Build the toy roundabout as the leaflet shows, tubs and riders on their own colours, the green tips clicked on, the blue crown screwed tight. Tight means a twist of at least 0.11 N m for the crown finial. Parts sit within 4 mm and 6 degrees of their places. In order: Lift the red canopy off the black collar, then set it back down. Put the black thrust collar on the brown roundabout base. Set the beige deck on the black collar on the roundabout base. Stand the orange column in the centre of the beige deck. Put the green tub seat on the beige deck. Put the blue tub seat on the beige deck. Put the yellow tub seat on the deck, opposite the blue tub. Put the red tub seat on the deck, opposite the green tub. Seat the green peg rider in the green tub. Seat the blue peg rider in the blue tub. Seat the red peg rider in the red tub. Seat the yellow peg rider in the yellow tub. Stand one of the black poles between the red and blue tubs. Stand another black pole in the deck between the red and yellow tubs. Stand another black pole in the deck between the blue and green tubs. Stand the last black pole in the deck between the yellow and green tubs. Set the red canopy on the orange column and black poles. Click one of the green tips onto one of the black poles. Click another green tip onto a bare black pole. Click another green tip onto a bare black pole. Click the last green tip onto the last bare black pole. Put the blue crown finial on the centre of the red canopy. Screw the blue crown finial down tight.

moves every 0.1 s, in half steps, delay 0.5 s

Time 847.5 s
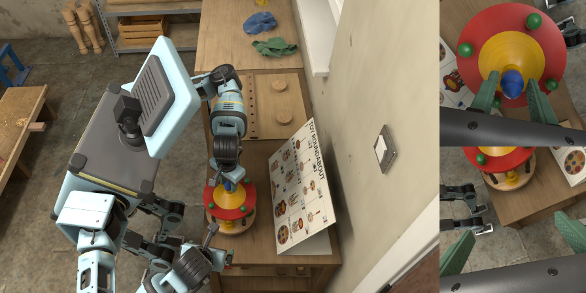C551 R482736344513584553597500476109e415723279 L495746401500600500420500561039e496696478

L500500500501386502500
L500498500500386500500e483468499
L500500500502386499500
L499500498502386499500e479466492
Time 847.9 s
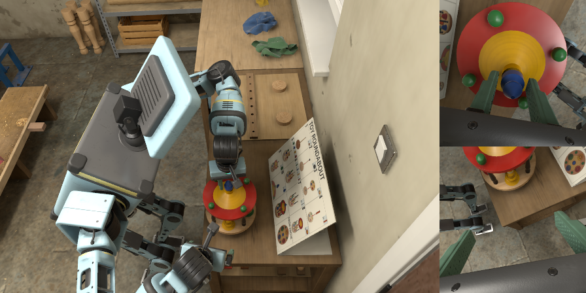C551 R482737344513584553597500476109e415723279 L495746400500600500402500478039e494691478

L499500498500386500500
L500500500500386500500e475466494
L501500502500386500500
L500498500500412500461
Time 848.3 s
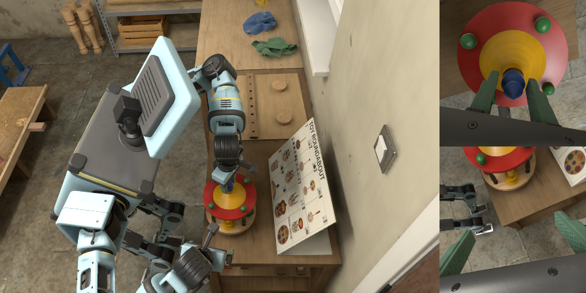C551 R482736344513584553597500476109e415723279 L495746401500600500454500411039e491685478

L500500500500458500500
hold
hold
L498502501500528500500e518522506
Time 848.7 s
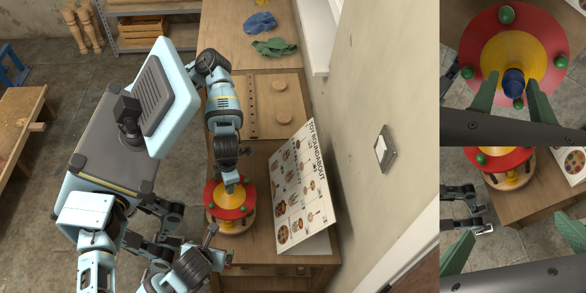C551 R482737344513584553597500476109e415723279 L495746400500600500538500408039e486677477

L498502501500574500500e552572515
L499500503500606500500e556584514
L501502502498614501500
L500500500498616501500
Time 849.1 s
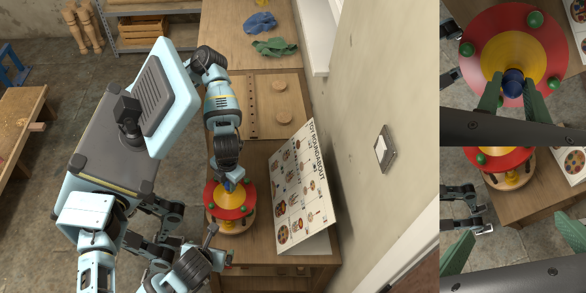C551 R482737343513584553597500476109e415723279 L496745400500600499572499430029e484674476

L501500502500616500500e514530500
L501500502498616501500
L500500500498614501500e511526503
L500500500498612501500
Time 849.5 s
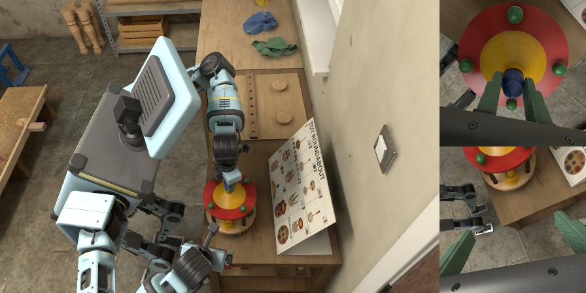C551 R482737344513584553597500476109e415723279 L495745400500600500533500405029e491685478

L500500500498606501500e506514501
L500500500498606501500
L500500500498610501500e507520500
L500500500498612501500
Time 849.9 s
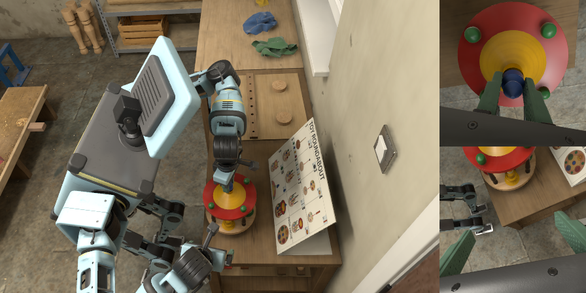C551 R482736344513584553597500476109e415723279 L495746400500600500448500415029e495693478

L498500501498614501500e506518499
L498500501499614503500
L498500501499614503500
L500500500500614500500e505520497
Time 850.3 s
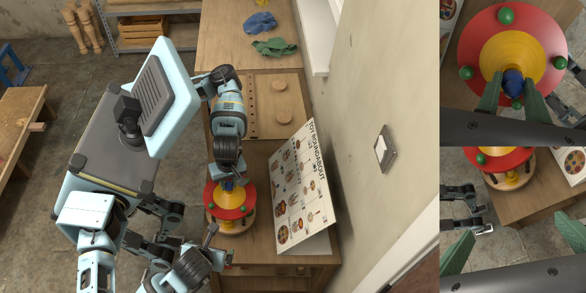C551 R482736344513584553597500476109e415723279 L495746400500600501402500481029e497697478

L500500500500614500500
L498500501500614500500e504518500
L499500503500616500500
L501500502500616500500e503516498
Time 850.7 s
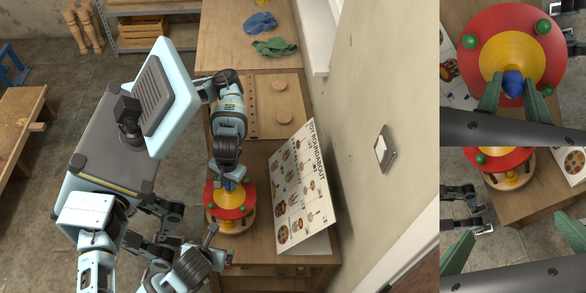C551 R482736344513584553597500476109e415723279 L495746400500600500422500562029e498702477

L500500500501614502500
L499500503500614500500e502512496
L501500502498614501500
L501500502498596501500
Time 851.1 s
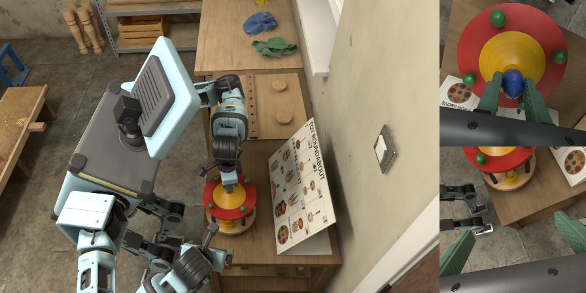C551 R482736344513584553597500476109e415723279 L495746400501600500497500600029e499706476

L501500502500552500500
hold
L501500502
hold
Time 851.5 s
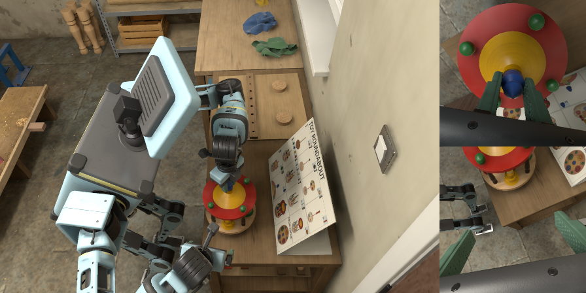C551 R482736344513584553597500476109e415723279 L495746400501600500575499566029e500710476

L501500502500500500510
hold
hold
hold
